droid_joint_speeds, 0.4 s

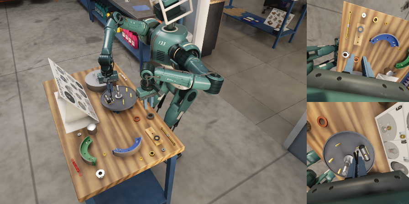R joints 121 -9 -130 70 -42 66 161, 481 61 139, -1 0 -100, 97 -24 -1, 4. L joints 124 75 -109 112 104 -99 127, 384 359 207, -1 -1 -100, 100 1 -1, 22. Torso joints 386. Base. Camera 767 1065 947, -38 -64 -67, -87 50 1

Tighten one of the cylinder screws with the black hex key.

[-0.07, 0.07, 0.16, -0.03, -0.17, 0.13, -0.82, 1.00, 0.00, 0.00, 0.00, 0.00, 0.00, 0.00, 0.00, 0.80, 0.000, 0.000, 0.000, 0.000]
